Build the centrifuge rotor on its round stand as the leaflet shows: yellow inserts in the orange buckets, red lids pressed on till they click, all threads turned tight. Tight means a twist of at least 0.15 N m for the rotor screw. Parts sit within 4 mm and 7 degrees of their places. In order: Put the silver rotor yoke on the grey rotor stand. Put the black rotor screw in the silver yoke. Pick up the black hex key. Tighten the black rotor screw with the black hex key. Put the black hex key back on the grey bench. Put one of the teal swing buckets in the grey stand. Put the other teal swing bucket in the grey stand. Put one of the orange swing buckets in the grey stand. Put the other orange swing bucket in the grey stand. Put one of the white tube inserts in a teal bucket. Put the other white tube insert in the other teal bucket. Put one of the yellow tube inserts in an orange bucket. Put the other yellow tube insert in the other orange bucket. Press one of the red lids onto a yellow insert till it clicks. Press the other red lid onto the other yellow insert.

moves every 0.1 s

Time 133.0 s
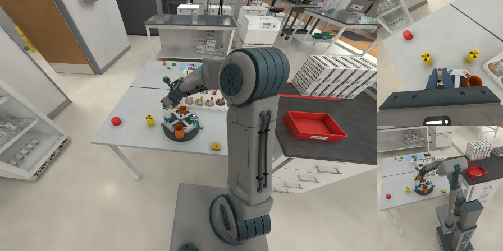C550 R465625394450577540563500578013e530532307 E506550

R500518501
R501525500
R500530500
R501532500
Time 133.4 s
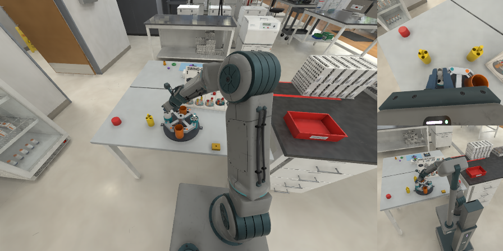C550 R465635395450577540563500578013e531536314 E506550

R501529500
R501522499
R500515499
R500507500
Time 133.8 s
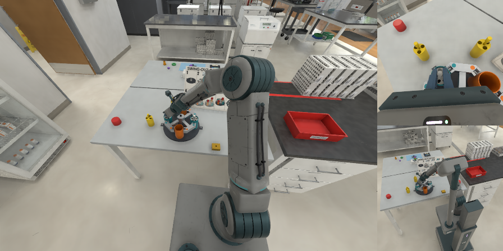C550 R465645395450577540563500578013e535541321 E506550

R500502500
hold
hold
hold
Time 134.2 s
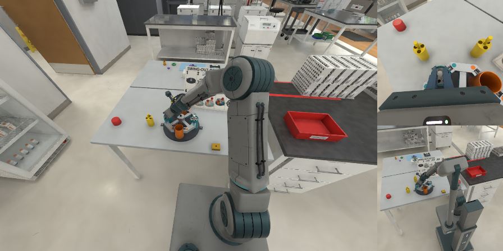C550 R465645395450577540563500578013e536541322 E506550

R500501500500500500515
hold
hold
hold
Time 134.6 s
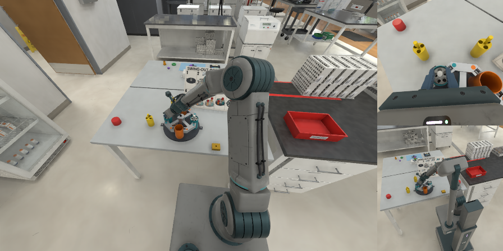C550 R465646395450577540563500578028e536541322 E506550

hold
hold
R499493500
R496485500501500501500
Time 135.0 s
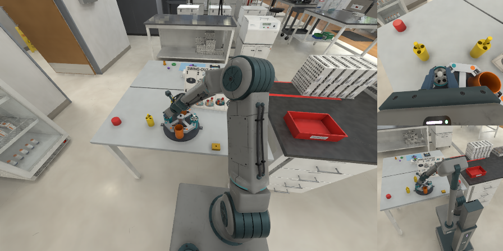C550 R465644395450576540563500578028e535541321 E506550

R485478499502500503500
R474477499503500504500
R462483499503500504500
R454491498503500504500
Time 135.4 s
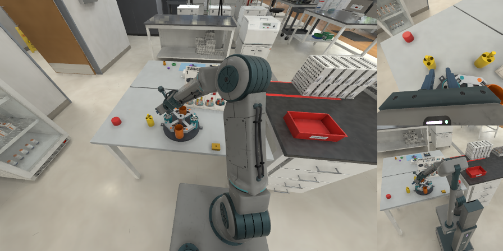C550 R453636395446572543563500578028e531539319 E506550

R454497499503500504500
R458500499503500503510
R469501499503500503500
R479502499
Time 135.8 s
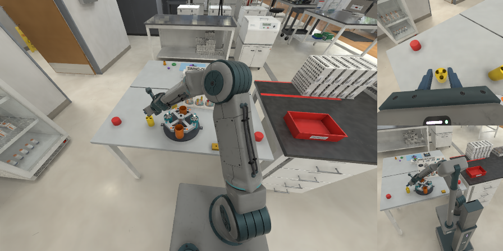C550 R437636394443568546563500578038e524543322 E506550

R491501501501501502500
hold
hold
hold
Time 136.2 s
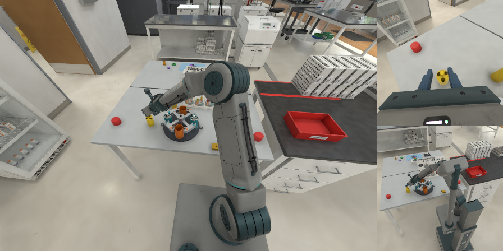C550 R435636394442567547563500578038e524544323 E506550

hold
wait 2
R499507502
R498515505
R497522508
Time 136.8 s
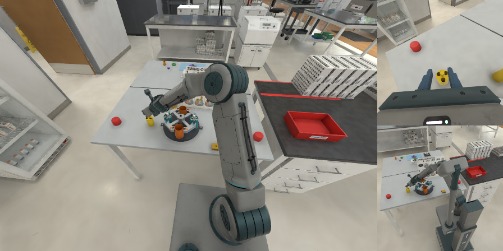C550 R435639395442567547563500578038e524547326 E506550

R496524507
R496522505e498518516
R497518504e497514511
R498510501e499508506
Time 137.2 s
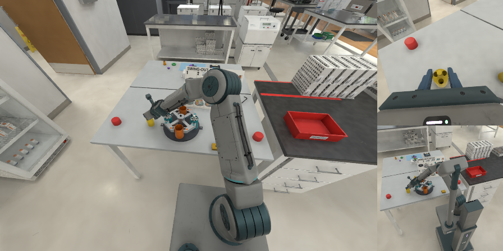C550 R433648398442567547563500578038e524554333 E506550

R499503500e501504503
R500499500
hold
R500500500500500499462
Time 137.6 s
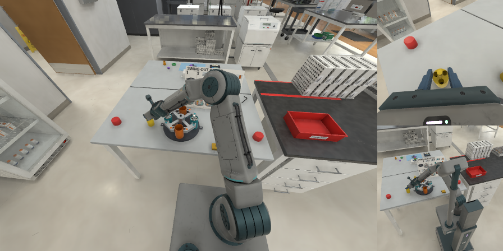C550 R433649398442567547563500578038e524555334 E506550

hold
hold
hold
R501498500
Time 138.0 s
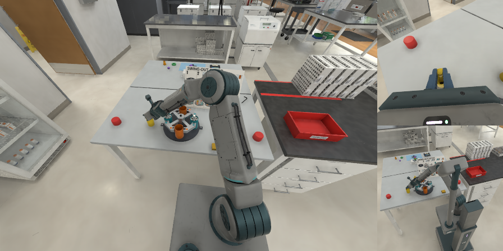C550 R433649398443567547563500578013e523555333 E506550

R500491500
R501482499500499501500
R503470497500498501500
R508460494500497500500
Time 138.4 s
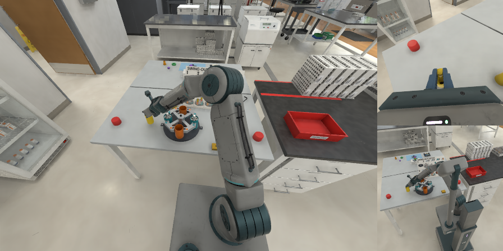C550 R434640397441567545561500579013e523550328 E506550

R515456487500497500500
R523459480500497500500
R532468476500497500500
R537476473500496500500
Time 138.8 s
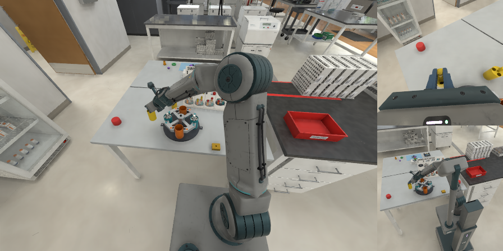C550 R444625388440567543558500581013e530537315 E506550

R540484470500496500500
R541490469500497500500
R541494468500497500500
R542497468500497500500
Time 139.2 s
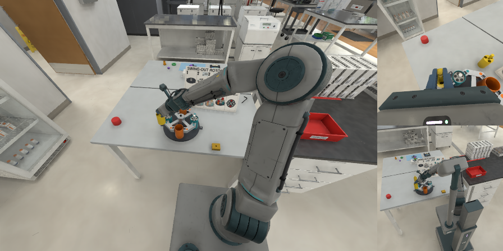C550 R459621377438567541555500584013e549531306 E506550

R543498468500497500500
R542498468500496501500
R540499470500496501500
R537499473500497500500
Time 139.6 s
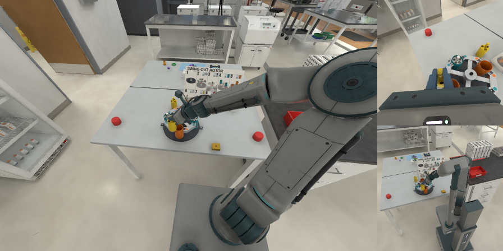C550 R478621362436567538550500586013e568529295 E506550

R528500478500497500500
R518501484
R509501493
R503500498
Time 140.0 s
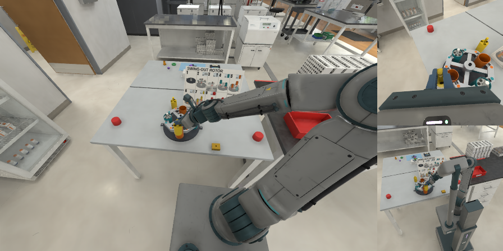C550 R485621356435567536549500587013e575529288 E506550

hold
hold
R501501508
R500502517
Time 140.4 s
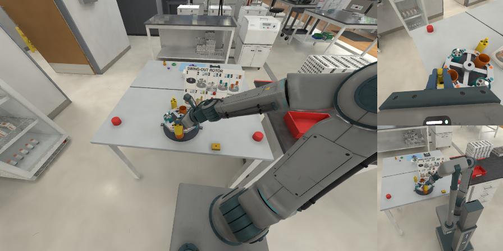C550 R485622359435567536549500587013e575530289 E506550

R500503527
R500505532
R500509525
R500513514500500499500
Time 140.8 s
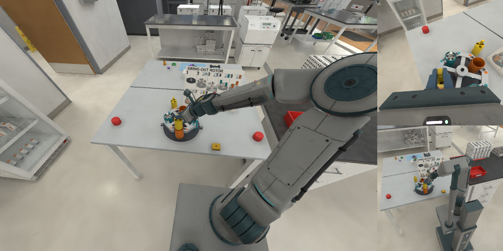C550 R485625369435567536548500588013e573532297 E506550

R501516505
R500518501500500500500
R500525500
R501530500
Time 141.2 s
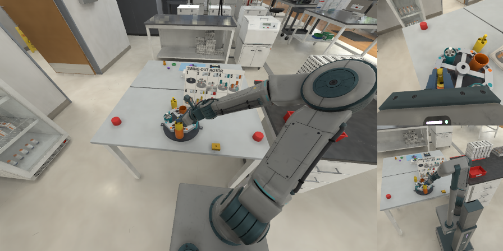C550 R485634370435567536548500588013e577539306 E506550

R501532500
R500530500
R500523499
R500515499
